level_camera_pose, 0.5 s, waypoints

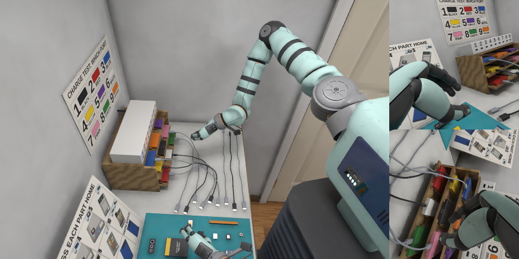R 6 722 686, -54 67 51, -68 0 -73, 11, tips 12 22 105, 13 56 105, 5 36 62. L 2 733 297, -16 69 70, 84 47 -26, 26, tips 13 -20 104, 18 -58 105, 4 -58 105. Base. Camera 875, 0 71 70, 100 0 0
R502680422446567551432500427011t500500500i500500500m500500500 L500683324484569570584547474026t500500500i500500500m500500500 B500500500

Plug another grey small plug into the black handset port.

R527692449481560578403501476011m500501500
